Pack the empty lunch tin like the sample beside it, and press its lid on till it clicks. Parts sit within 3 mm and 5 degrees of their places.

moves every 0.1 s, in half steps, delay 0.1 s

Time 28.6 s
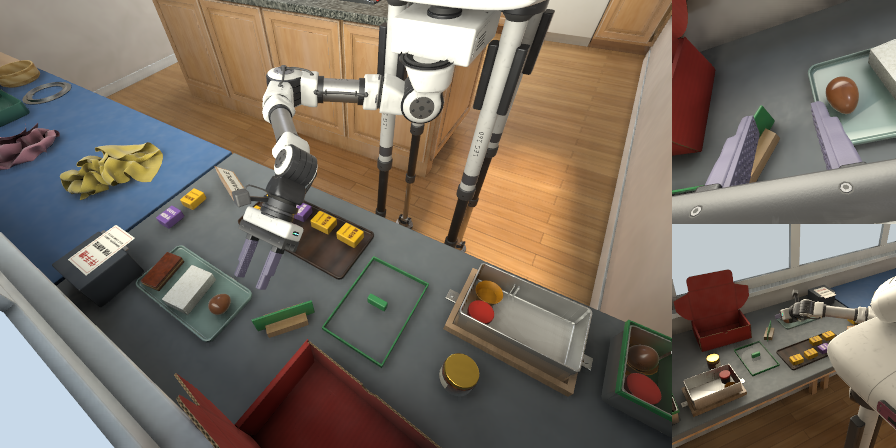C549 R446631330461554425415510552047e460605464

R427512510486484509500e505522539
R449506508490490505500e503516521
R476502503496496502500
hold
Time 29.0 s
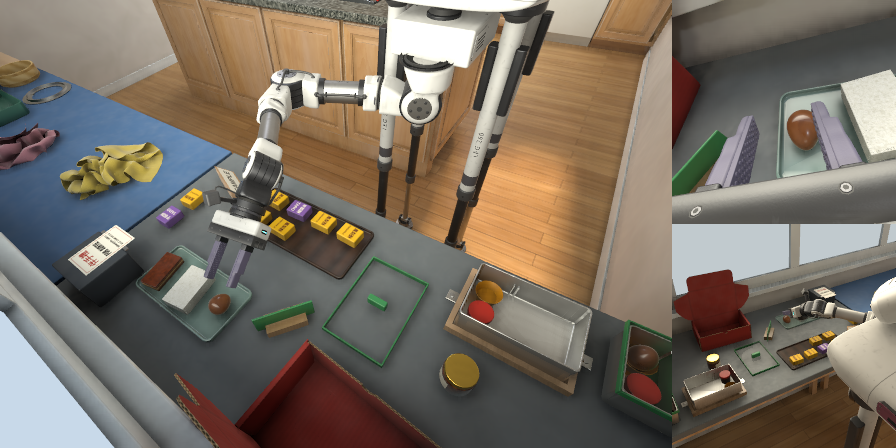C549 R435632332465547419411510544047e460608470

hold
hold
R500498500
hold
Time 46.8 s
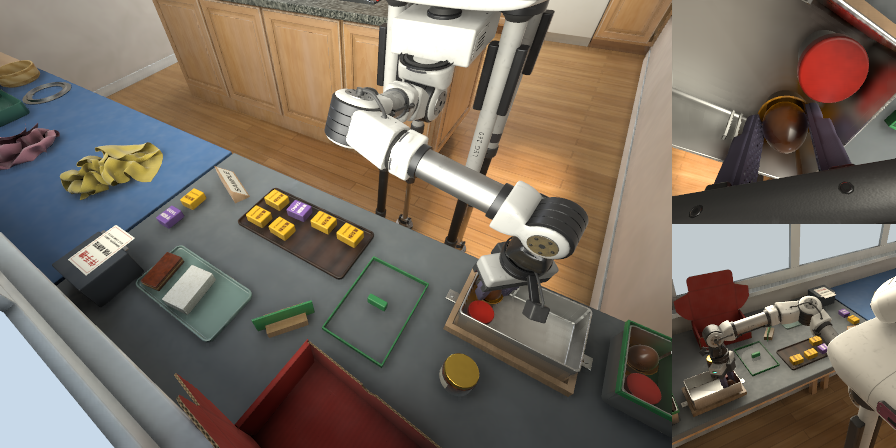C549 R566646328499599514401501486038e502581384

hold
hold
hold
hold
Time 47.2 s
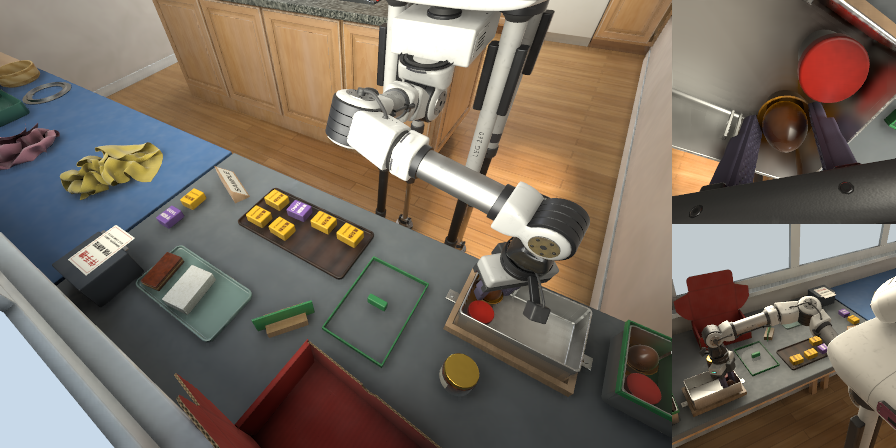C549 R566646328498599515401500486043e503581383

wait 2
R500478497
R501454496
R503436494
R500434494499502499497e504484504
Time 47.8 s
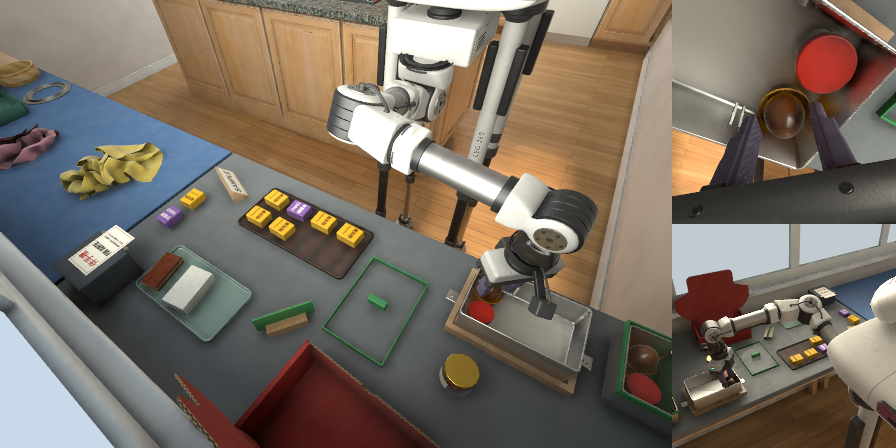C549 R566638328498599515401500486043e504578384

R486444495496506499500e493488510
R473458494494512500500e484488518
R467476495492514500500e475498518
R464488495492516500497e467514516
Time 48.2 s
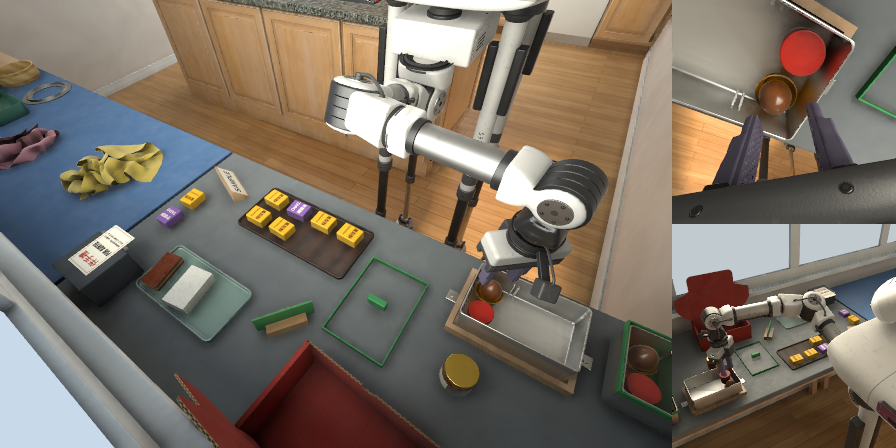C549 R562629326499599511400500492040e503576386

R450494496489520501500e457512526
R435492495486528501497
R423490496483532501500e449498548
R419490494482534502497e447514544
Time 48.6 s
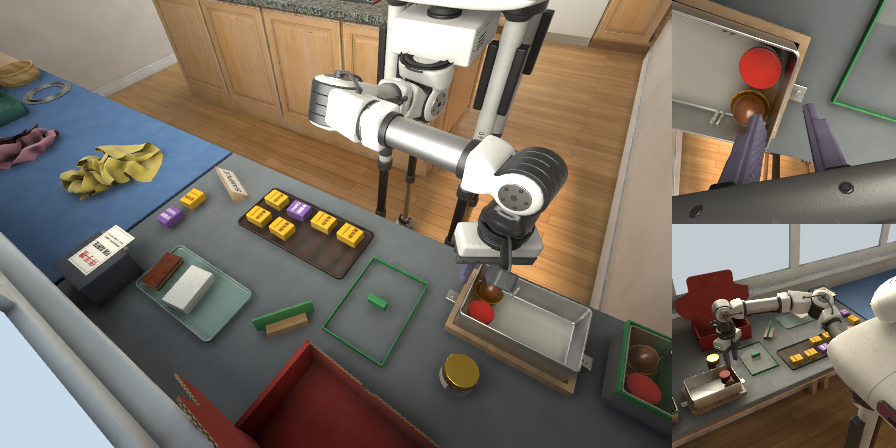C549 R549627325500600501401500512034e492577394

R417494493480534504500e451514545
R416494492482534505497
R416494492483534507500e464500546
R417496493482534508497e464516537
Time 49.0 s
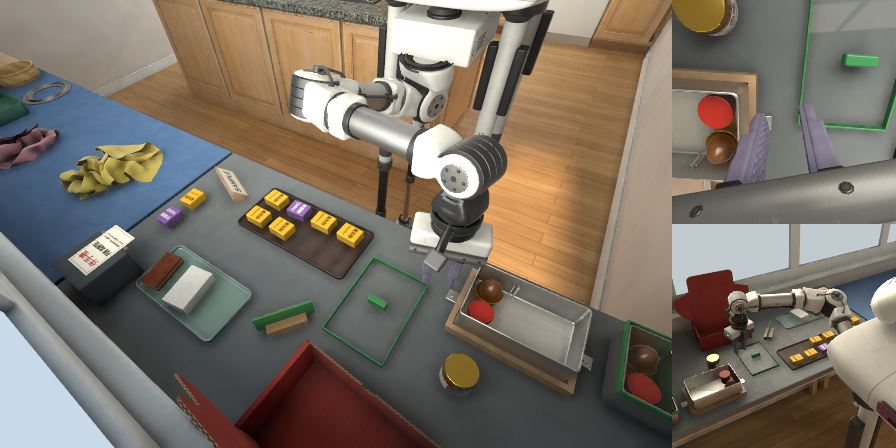C549 R531625323496599488407500536028e482579404

R416500495484534509500e467518537
R413500495484534509497
R413500495485534511500
R415500496485534511496
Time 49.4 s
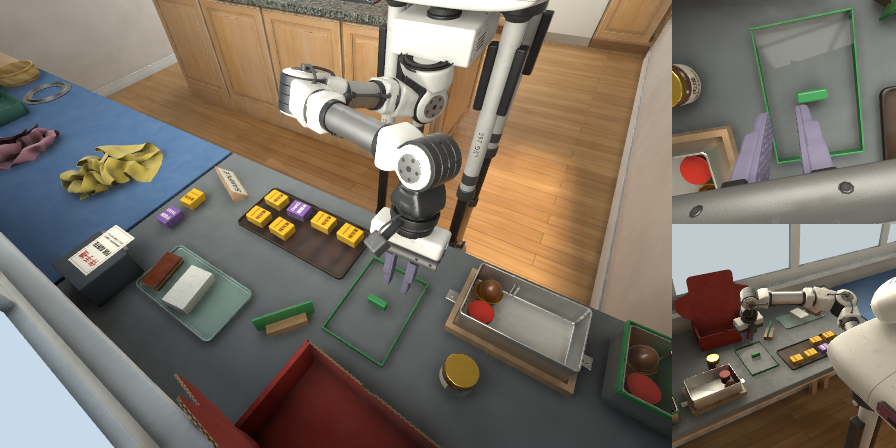C549 R514625322485597479418500558022e477580412

R415502496485534514500
R413504498487534515500e484510521
R413504498487534515500e482524514
R413508498489534515500e486518512
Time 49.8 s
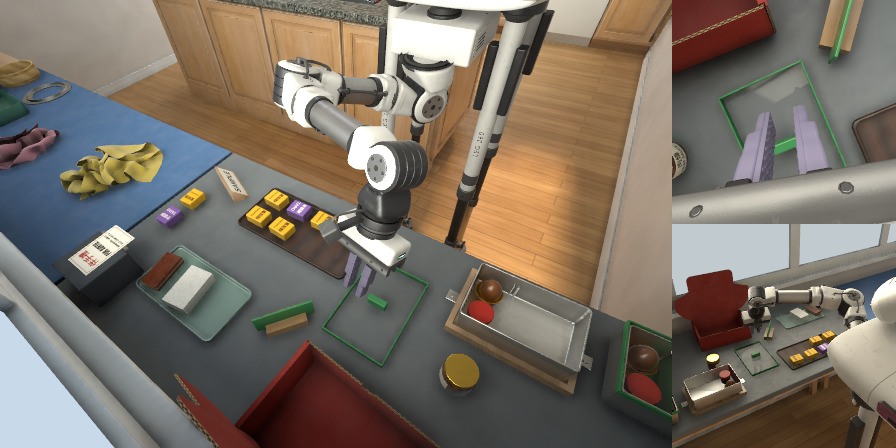C549 R498626321472593475433500574018e474580416

R413508498489534515500
R414506500490534518500
R416508500491532516500
R422510500494530516500
